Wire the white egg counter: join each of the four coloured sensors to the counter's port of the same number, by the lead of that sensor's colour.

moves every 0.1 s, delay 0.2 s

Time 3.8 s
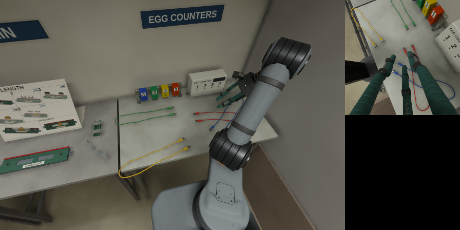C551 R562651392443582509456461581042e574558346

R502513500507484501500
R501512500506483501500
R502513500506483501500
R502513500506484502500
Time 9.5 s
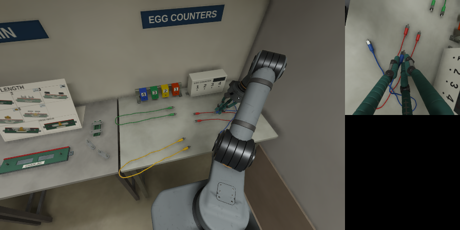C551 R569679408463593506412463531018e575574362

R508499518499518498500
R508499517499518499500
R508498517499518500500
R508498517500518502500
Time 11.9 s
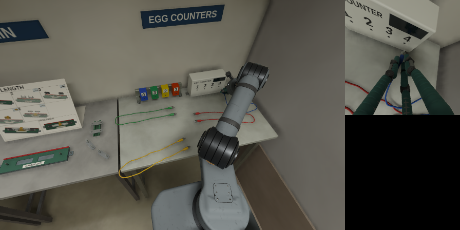C551 R586682453489577563524441577018e571589367

R497499505500497500500
R495498509501495500500
R495499511501495501500
R495499512501496501500
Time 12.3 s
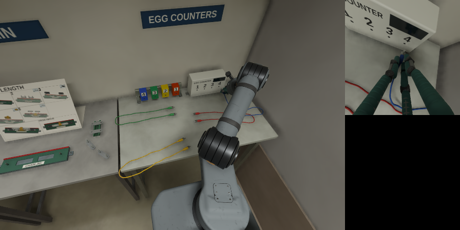C551 R586682454487577563523441577018e572589368

R496499511
R498500509
R498499510
R497499514
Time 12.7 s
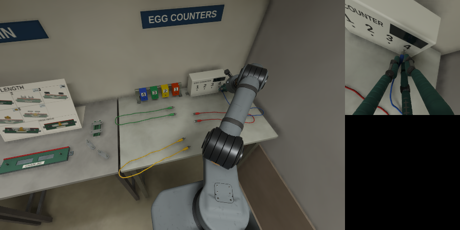C551 R583682459483576562519440578018e573593370

R497499518
R496499520
R496499520
hold
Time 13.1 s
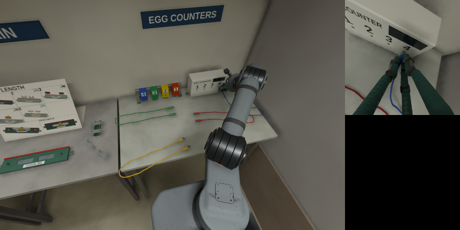C551 R583682461483578560518442580018e574595372

hold
hold
hold
R496500520504503499500
R495499522
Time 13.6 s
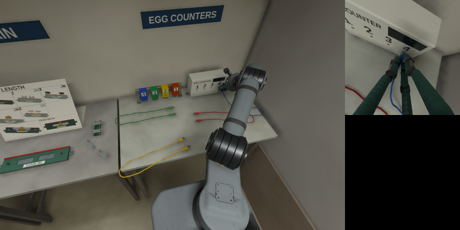C551 R583682461482578560518443580018e574595373

R495499523
R495500524504502500500
R495500524
hold
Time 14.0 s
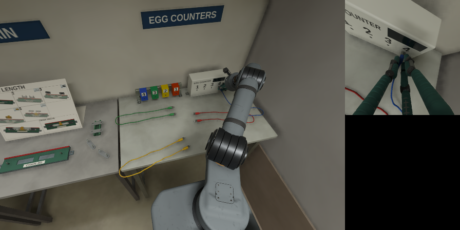C551 R583681462484579560519443580018e573596373

hold
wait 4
R495500524
R495500525
R495500526
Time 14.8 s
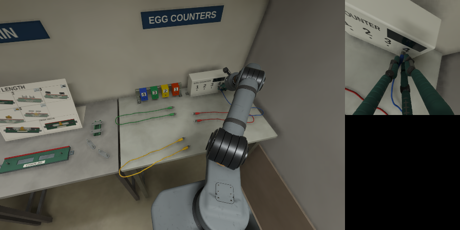C551 R583682463484579560520444580018e573596374

hold
R494500527
hold
R500505505499500500510
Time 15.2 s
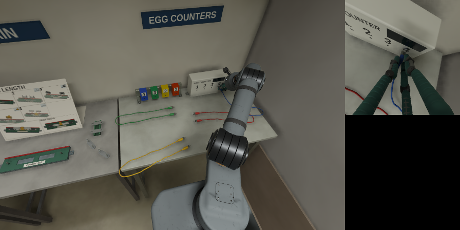C551 R583682463483579559520444580018e573597374

hold
R500506504501501500497
hold
hold
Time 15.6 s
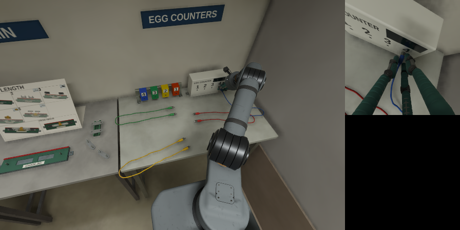C551 R583682461483580557519446582027e573597371

R500501503500500500479
R500501504
R500501502
R501501500
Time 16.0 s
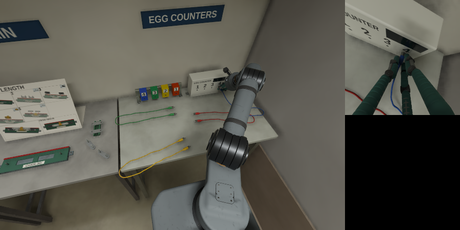C551 R583683462483580558520445581020e574597372

R501501499
hold
hold
R501501499500501500514
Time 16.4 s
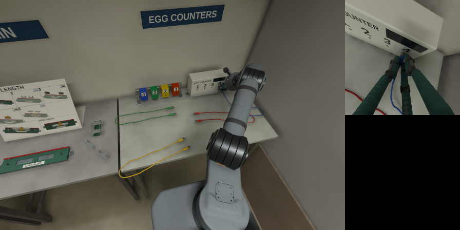C551 R583683461483579558520445581019e574596372

hold
hold
hold
hold
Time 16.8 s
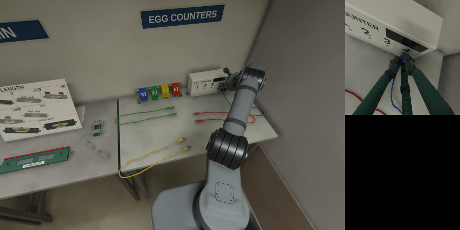C551 R583683461483579559520444581024e574596372

hold
hold
hold
R502489494500498499500
R502479487501495499500
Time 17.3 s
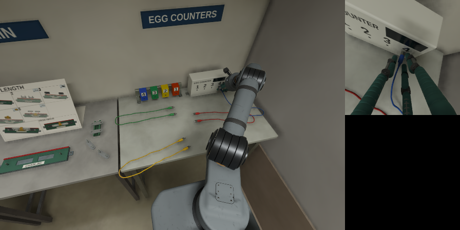C551 R583683461483579559520444581032e573596372

R499475481502489500500
R494480478503484500509
R489488479503482499500
R483495481503481500500
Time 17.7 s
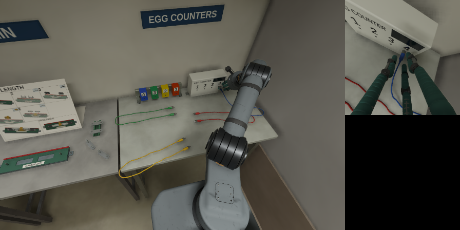C551 R583676456479578559513443581033e575589368

R480500482503481500500
R480501483504481500500
R481502484504482499500
R482502484503482499500
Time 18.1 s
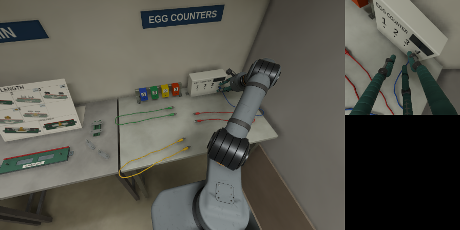C551 R577673447464576555490439578042e578584365

R482502484503481500500
R483502484503481500500
R483502485503482500500
R482502485503482500500
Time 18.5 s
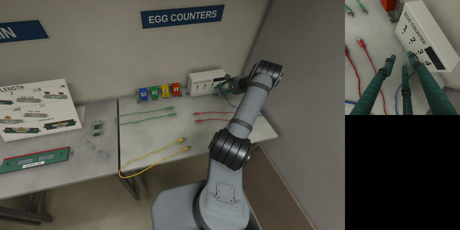C551 R569673440451573547468435569042e580585365

R483502485504482499500
R484501485504482499500
R483502484503482500500
R483502483503482500500
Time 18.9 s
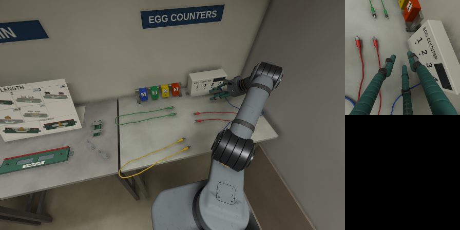C551 R562674433441572536450432554042e581587365

R482502484503482499500
R482503484503482499500
R482505483503482500500
R483509483504482500500
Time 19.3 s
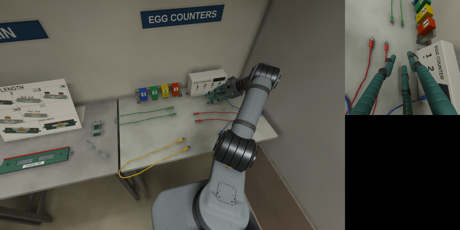C551 R554675426433571522437430535042e580589367

R484516486504482499500
R487522489503483499500
R491523494502486500500
R496521497502490500500
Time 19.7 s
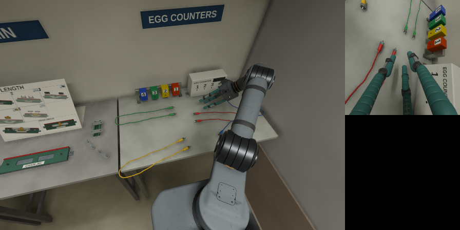C551 R547679419430571508430430512042e578594370

R499513499501495500500
R500504500
hold
hold
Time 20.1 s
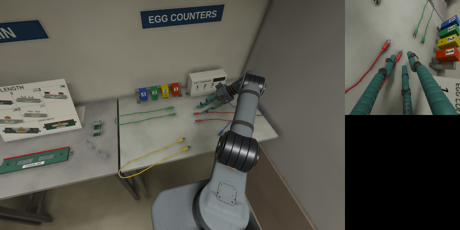C551 R544688417430571498429430499042e577605372

R495508500500500500486
R490516499
R490518499
R493515500
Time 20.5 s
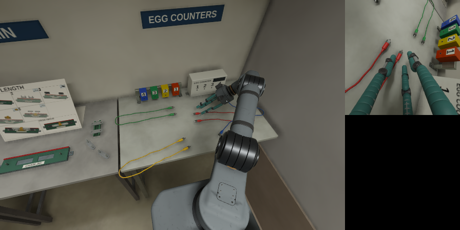C551 R544689417430571498429430499041e577606373

R496510500
R499506500500500499472
R500504500
R500505499
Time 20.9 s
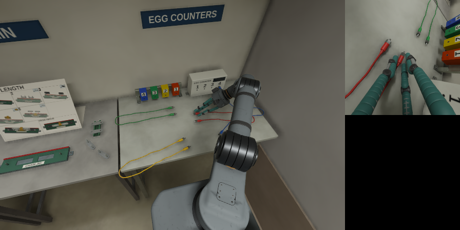C551 R540695417430571498429430499027e575609374

R499504498500499500500
hold
R499503498
hold
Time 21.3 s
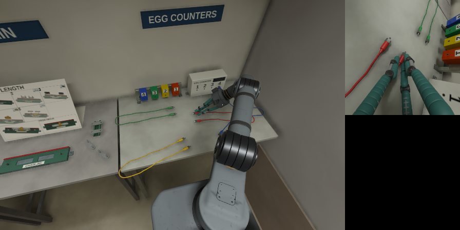C551 R541696418430571499429430498018e575610374

hold
hold
hold
hold
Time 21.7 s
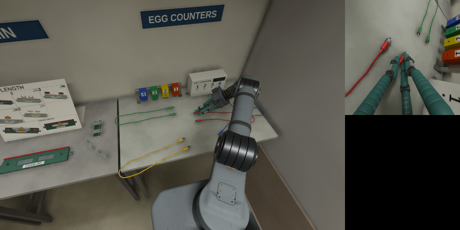C551 R541696418430571499429430498017e575610374

hold
R501492498499501500500
R503480499499504500500
R505475501498510501500
R504479501497515502500
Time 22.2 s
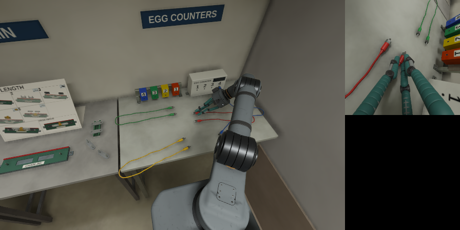C551 R541693417430571499429430500017e575608373

R504483502497517502500
R503484502497518502500
R503485503497518502500
R503486505497518502500
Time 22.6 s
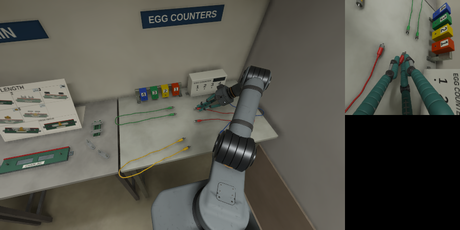C551 R543685418430570513432428518017e577594370

R503488507497517502500
R503490509497517502500
R503492511497518502500
R503495513497518502500
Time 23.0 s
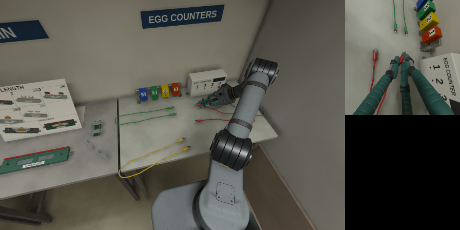C551 R544679420433569529443428539017e576584366

R503497513497517502500
R503499514497517502500
R502500514497518502500
R502501514497518502500
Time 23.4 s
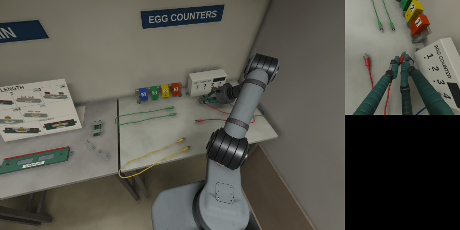C551 R545677426441568543458428555017e574579364

R501502514497518501500
R501503515497518501500
R502504515497518502500
R502504515497518502500
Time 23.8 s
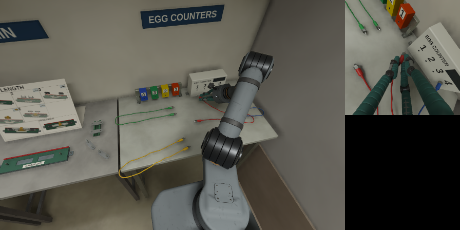C551 R546677433454569556480430569017e566577365

R501506515497518501500
R500507515497517501500
R498508514498514501500
R498508512499511500500
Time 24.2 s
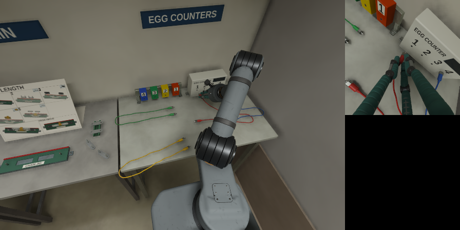C551 R546680440467570563501434575017e559577367

R499505507499506500500
hold
hold
hold
